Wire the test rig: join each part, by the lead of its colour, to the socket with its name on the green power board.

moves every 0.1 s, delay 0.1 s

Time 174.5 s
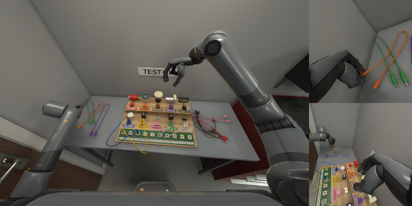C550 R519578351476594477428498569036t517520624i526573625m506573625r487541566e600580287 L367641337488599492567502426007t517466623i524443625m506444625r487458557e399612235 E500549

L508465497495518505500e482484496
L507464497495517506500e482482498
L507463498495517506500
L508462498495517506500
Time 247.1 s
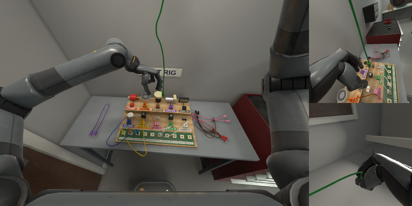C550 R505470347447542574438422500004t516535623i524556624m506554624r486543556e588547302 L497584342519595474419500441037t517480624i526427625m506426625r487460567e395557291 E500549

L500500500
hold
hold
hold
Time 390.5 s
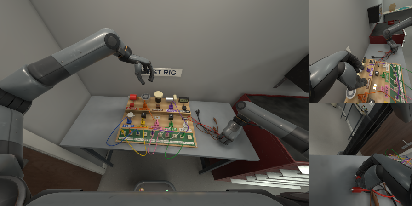C550 R607658310500600501423501436009t517532624i525559625m506556625r487540567e623576248 L489579354521594472419500441027t517475624i525432625m506431624r487460566e397553293 E500549

Rt501516495i499493498m500494497
Rm500493497r500500497
Ri499493498r500500497
Rr500500497
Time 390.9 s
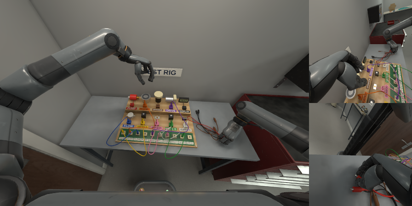C550 R607658310500600501423501436007t517534624i525559624m506557624r487540564e623576249 L489579354521594472419500441027t517475624i525432625m506431624r487460566e396553293 E500549

Rr500500497
hold
Rr500501497
hold
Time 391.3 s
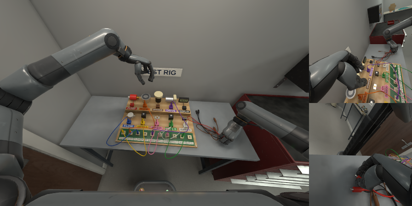C550 R607658310500600501423500436007t517534624i525559624m506557624r487540560e623576249 L489579354521594472419500441027t517475624i525432625m506431624r487460566e397553293 E500549

hold
R499498500499501500500r500501498 Lt500505500i500495500m500495500
R499494501499502500500
R498489503499504500500t502512496i500494498r500501499
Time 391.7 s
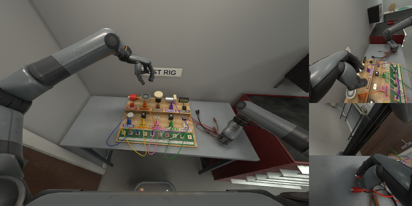C550 R607658310500600500423500436007t517534624i525559624m506557625r487542557e623576249 L489579354520594472419500441031t517477624i526429625m506429624r487460566e396553293 E500549

R497486504498506500500t501510497i500495498m500495497
R496482506496509500500r500501500
R495479509495511500500m500495498
R494476511494513501500
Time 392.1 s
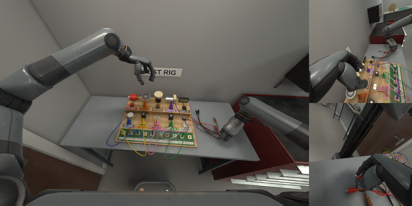C550 R605652312500600497417498444007t517534624i525559624m506557624r486542556e623574249 L489579354520594472419500441037t517480624i526427625m506426624r487460566e396553293 E500549

R493473513494516501500
R492471513493517501500
R492469513492517501500
R492467514492517501500
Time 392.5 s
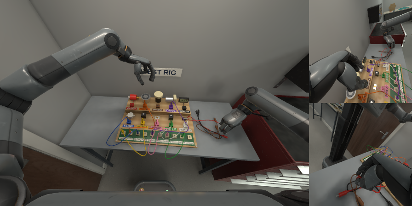C550 R602640317497599487407493464007t517534624i525559624m506557625r486543556e624571251 L489579354520594472419500441037t517480624i526427625m506426624r487460566e396553293 E500549

R492465515492517502500
R491464515492517503500
R492464515492517503500e501488505
R492463514491517503500
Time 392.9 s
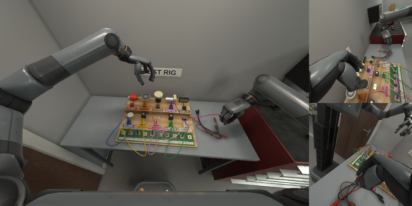C550 R598623324489596476401487494007t517534624i525559624m506557625r486543556e624568254 L489579354520594472419500441037t517480624i526427625m506426624r487460566e396553293 E500549

R492462515491516503500
R491462516491516504500
R492461516490516505500
R492459516489516505500
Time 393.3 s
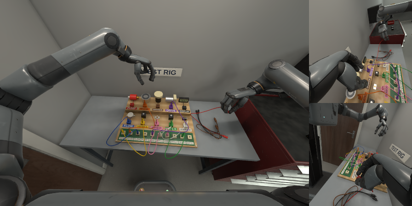C550 R594608329478592468403483517007t517534624i525559624m506557625r486543556e624563257 L489579354521594472419500441037t517480624i526427625m506426624r487460566e396553293 E500549

R492458516489515505500
R491458516490514505500
R490456516489514506500e498488509
R491454517489514506500
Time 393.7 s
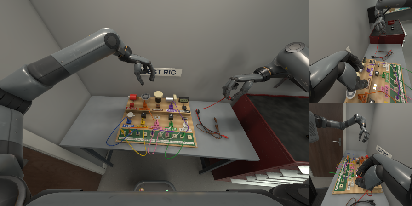C550 R590590336463584460411481542007t517534624i525559624m506557625r486543556e623560260 L489579354520594472419500441037t517480624i526427625m506426624r487460566e396553293 E500549

R491453517489514506500
R491452517489513506500
R491451516489512506500
R491450515490512506500
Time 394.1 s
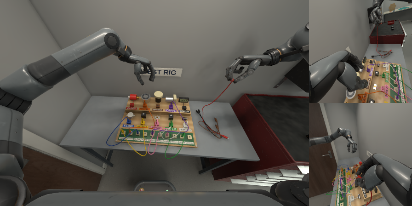C550 R585566344446571456425483564007t517534624i525559624m506557625r486543556e621556265 L489579354520594472419500441037t517480624i526427625m506426624r487460566e396553293 E500549

R492450514490511505500
R493448513491511504500t502511497m500493497e495481511
R494447512492511503500t502513496i500494498m500493496
R495447509494511503500t502514495i499493498m500492496
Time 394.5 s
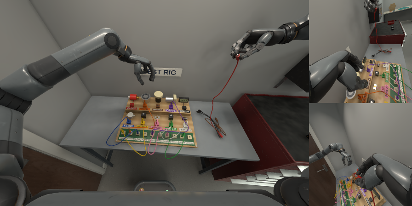C550 R581543350434561456438488578007t517534624i525559624m506556625r486543556e619549270 L489579354520594472419500441037t517480624i526427625m506426624r487460566e396553293 E500549

R495447506495510502500
R496446503496510501500m500493497
R496446501496510501500
R497451499497510501500
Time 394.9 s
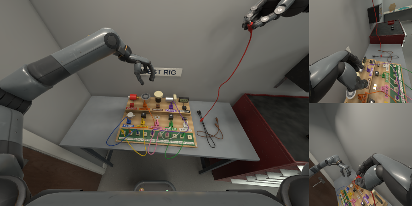C550 R579519353426556463451493587007t517534623i525559624m506556624r486543556e616542274 L489579354520594472419500441037t517480624i526427625m506426624r487460566e396553293 E500549

R497456498498509500500
R498464498498507500500e495482501
R498471498498506500500t500510497i500495498m500495497
R498479498499504500500
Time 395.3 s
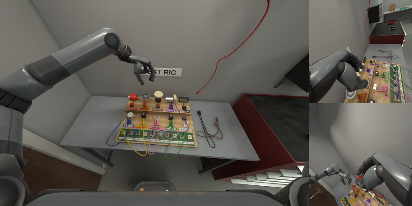C550 R578501353422554470462497593007t517534623i525559624m506556624r486543556e614534276 L489579354520594472419500441037t517480624i526427625m506426624r487460566e397553293 E500549

R498487498500503500500
R499494499m500495498
hold
hold
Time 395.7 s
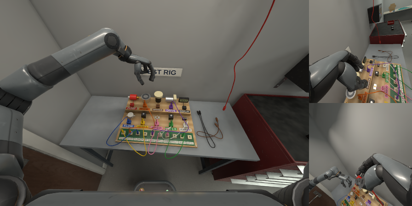C550 R577496352420554473466497594007t517534623i525559624m506557624r486543556e613531275 L489579354520594472419500441037t517480624i526427625m506426624r487460566e397553293 E500549

hold
hold
hold
hold
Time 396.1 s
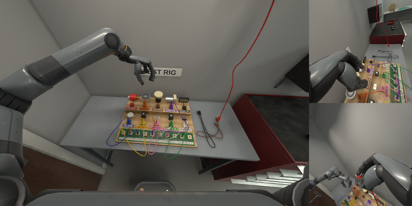C550 R577496352420554473466497594007t517534623i525559624m506557624r486543556e613531275 L489579354520594472419500441037t517480624i526427625m506426624r487460566e396553293 E500549

hold
R500497499
R500493498
R499489497500501501500
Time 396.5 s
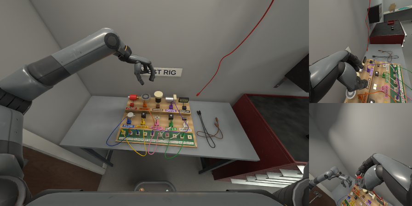C550 R577496352420554473466497594007t517534623i525559624m506557624r486543556e613531275 L489579354520594472419500441037t517480624i526427625m506426624r487460566e396553293 E500549

R497487496501502501500
R496484494501502500500
R495481493500503500500
R492480492500503500500
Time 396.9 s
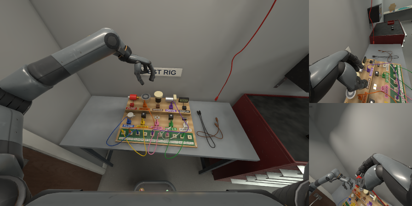C550 R576489350419554476469496595007t517534623i525559624m506557624r486543556e612529275 L489579354520594472419500441037t517480624i526427625m506426624r487460566e396553293 E500549

R488480492500504500500
R484479492500505500500
R481478491500505500500
R477477490500506501500
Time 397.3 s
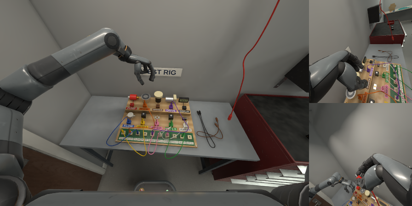C550 R572482347418554480474496596007t517534623i525559624m506557624r486543556e612526274 L489579354520594472419500441037t517480624i526427625m506426624r487460566e396553293 E500549

R473476490500507501500
R469477489500508501500
R466476489500509502500t502510497m500494497e499490494
R463477489500509502500e498489495
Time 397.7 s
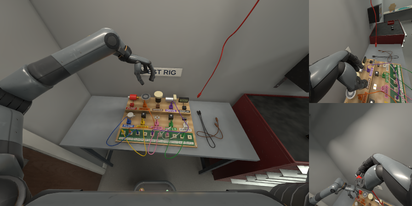C550 R558470343415552490486496599007t517534623i525559624m506557624r486543556e611523273 L489579354520594472419500441037t517480624i526427625m506426624r487460566e396553293 E500549

R459478489500509503500
R457481490500510504500
R456485491499510504500
R457488493499509504500
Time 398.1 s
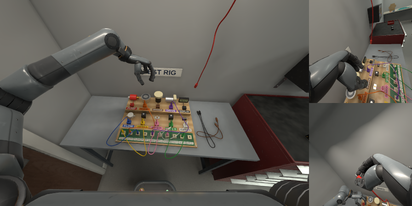C550 R540462339413548502500496600007t517534623i525559624m506556624r486543556e610518273 L489579354520594472419500441037t517480624i526427625m506426624r487460566e396553293 E500549

R458490494499508504500
R461493495499507504500
R464495495500507504500
R468495496501507504500e491491503
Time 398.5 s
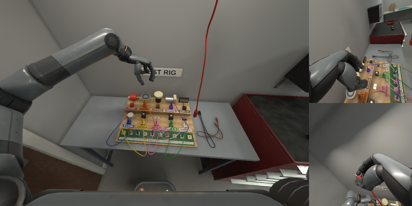C550 R524458337411544511511498599007t517534623i525559624m506556624r486543556e605514276 L489579354520594472419500441037t517480624i526427625m506426624r487460566e397553293 E500549

R471496496500506504500e491491503
R476496497500504504500e491493504
R479497498500504504500
R483498498500503503500
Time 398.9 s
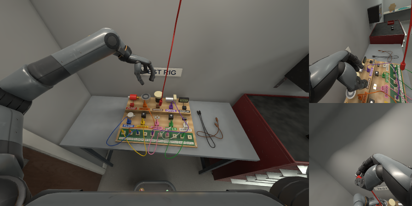C550 R511456335410539519519498598007t517534623i525559624m506556624r486543556e601510278 L489579354520594472419500441037t517480624i526427625m506426624r487460566e397553293 E500549

R485498498500502503500
R489498498500502503500
R493499499t500510498i500495499
R496499499
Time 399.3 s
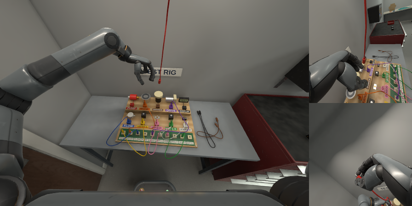C550 R504454335409534523524499597007t517534623i525559624m506556624r486543556e598509279 L489579354521594472419500441037t517480624i526427625m506426624r487460566e397553293 E500549

hold
hold
hold
hold
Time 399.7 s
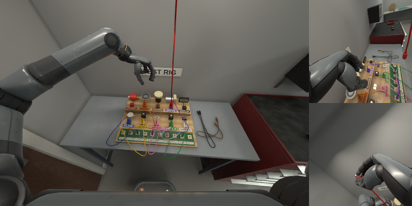C550 R503454334409534523524499597007t517533624i525558625m506556624r486543556e597508279 L489579354520594472419500441037t517480624i526427625m506426624r487460566e396553293 E500549

hold
hold
L507502492498500497500
L514505483495499495500
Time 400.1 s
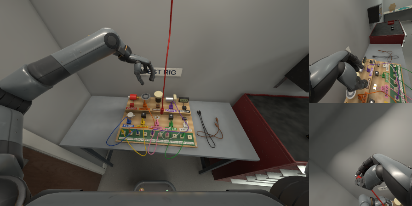C550 R504454334409534523524499597007t517533624i525558625m506556624r486543556e598508279 L489579354521594472419500441037t517480624i526427625m506426624r487460566e397553293 E500549

L520507476494499493500
L522507473493499491500
L521507474493499492500e495506495
L517506479495499493500e495505495
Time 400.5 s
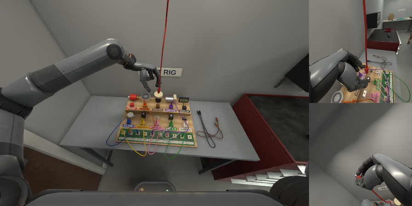C550 R504454334409534522524499597007t517533624i525558625m506556624r486543556e598508279 L498582343532588463420503439037t517480624i526427625m506426624r487460566e395557291 E500549

L509503489497499496500
R500500500 L503501497
L500500500
hold
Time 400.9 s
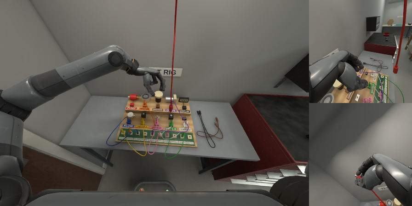C550 R504454334409534522524499597007t517533624i525558625m506556624r486543556e598508279 L502583339536585461421505438037t517480624i526427625m506426624r487460566e394558290 E500549

hold
hold
hold
hold
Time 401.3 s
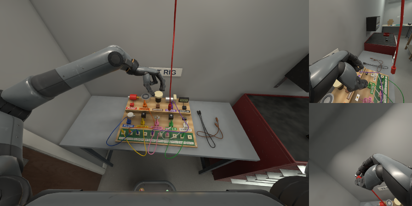C550 R504454334409534523524499597007t517533624i525558625m506556624r486543556e598508279 L502583339536585461421505438037t517480624i526427625m506426624r487460566e394558290 E500549

hold
hold
hold
hold
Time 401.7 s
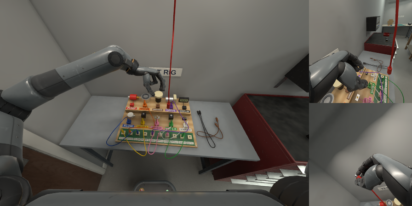C550 R504454334409534523524499597007t517533624i525558625m506556624r486543556e598508279 L502583339536585461421505438037t517480624i526427625m506426624r487460566e394558290 E500549

hold
Rt501511496m500495498
hold
hold
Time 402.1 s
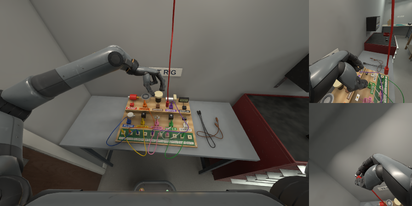C550 R504454334409534523524499597007t517534624i525559625m506556624r486543556e598508279 L502583339536585461421505438037t517480624i526427625m506426624r487460566e394558290 E500549

hold
hold
hold
hold
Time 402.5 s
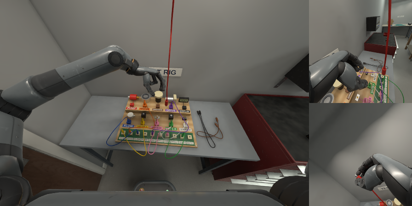C550 R504454334409534523524499597007t517534624i525559625m506557624r486543556e598508279 L502583339536585461421505438037t517480624i526427625m506426624r487460566e394558290 E500549

hold
hold
hold
hold
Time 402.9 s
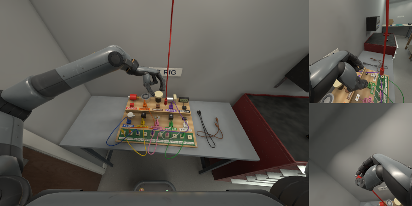C550 R504454334409534523524499597007t517534624i525559625m506557624r486543556e598508279 L502583339536585461421505438037t517480624i526427625m506426624r487460566e394558290 E500549

hold
hold
hold
hold
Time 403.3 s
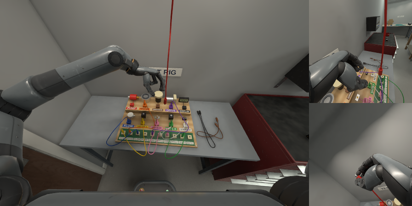C550 R504454334409534523524499597007t517534624i525559625m506557624r486543556e598508279 L502583339536585461421505438037t517480624i526427625m506426624r487460566e394558290 E500549

L499498499504501505500
L498496498508502509500
L498494497509502510500
L498495496508501510500
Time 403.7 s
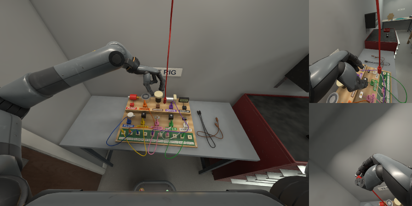C550 R504454335409534523524499597007t517534624i525559625m506557624r486543556e598508279 L501582339528590466420502440037t517480624i526427625m506426624r487460566e395556291 E500549

L498497498505501507500
hold
L499500500501500500500
hold
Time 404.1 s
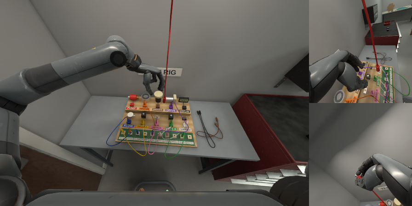C550 R504454334409534523524499597007t517534624i525559625m506557624r486543556e597508279 L500581338520594472419500441037t517480624i526427625m506426624r487460566e395553291 E500549

L500499500
hold
hold
hold
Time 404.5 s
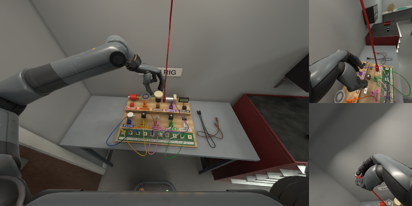C550 R504454334409534523524499597007t517534624i525559625m506557624r486543556e598508279 L500581338520594473419500441037t517480624i526427625m506426624r487460566e395553291 E500549

L501500499
hold
hold
hold
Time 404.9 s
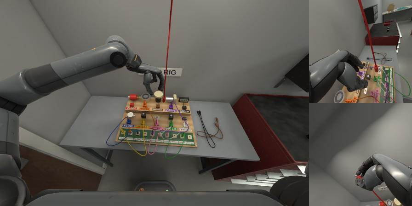C550 R504454334409534523524499597007t517534624i525559625m506557624r486543556e598508279 L500581338520594472419500441037t517480624i526427625m506426624r487460566e395553291 E500549

hold
hold
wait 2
Rt501510497
hold
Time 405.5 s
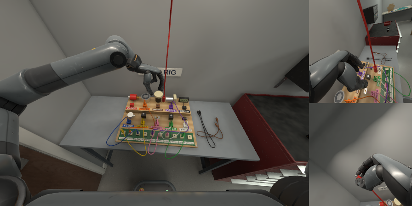C550 R504454334409534523524499597007t517534624i525559625m506557624r486543556e598508279 L500581338520594472419500441037t517480624i526427625m506426624r487460566e395553291 E500549

L502500498
L507501495499500500500
L511503492
L512503491
L509502492
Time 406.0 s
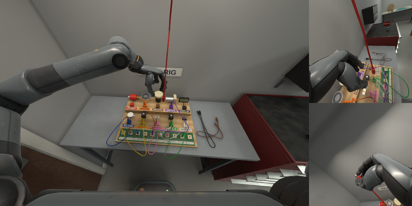C550 R504454334409534523524499597007t517534624i525559625m506557624r486543556e598508279 L503582336520594472419500441037t517480624i526427625m506426624r487460566e396553292 E500549

L504501496
L501500499
hold
hold
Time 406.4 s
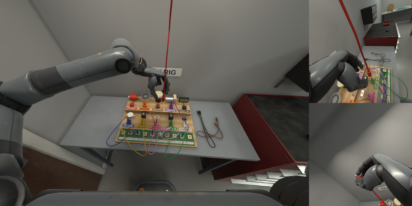C550 R504454334409534523524499597007t517534624i525559625m506557624r486543556e597508279 L505582334520594472419500441037t517480624i526427625m506426624r487460566e397553293 E500549

hold
hold
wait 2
L499500501
L499500502
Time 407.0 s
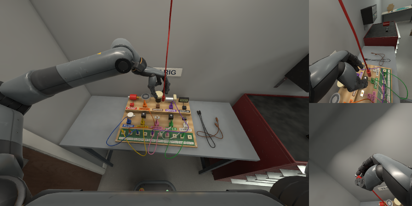C550 R504454334409534523524499597007t517534624i525559625m506557624r486543556e598508279 L505582334520594472419500441037t517480624i526427625m506426624r487460566e397553293 E500549

L499500502
hold
hold
hold
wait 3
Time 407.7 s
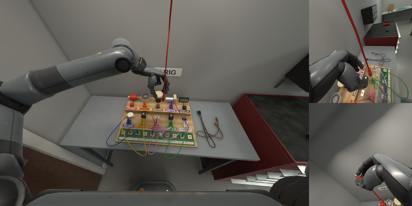C550 R504454334409534523524499597007t517534624i525559625m506557624r486543556e598508279 L505582335520594472419500441037t517480624i526427625m506426624r487460566e397553293 E500549

L499500500
hold
L500500500
hold
L501500499t500496500i500503500m500502500
L505500492t500494500i500505500m500505500
L510500486501500501500i500505500
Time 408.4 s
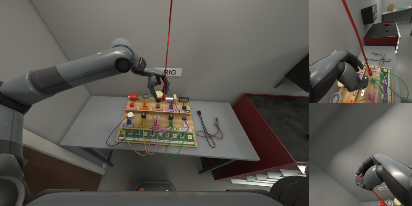C550 R504454334409534523524499597007t517534624i525559625m506557624r486543556e598508279 L505582335520594472419500441036t517479624i526427625m506427624r487460566e397553293 E500549

L510500486t500495500i500505500m500505500
L507500490500500500500t500496500i500505500m500505500
Li500505500
Lt500497500i499505500m500505500
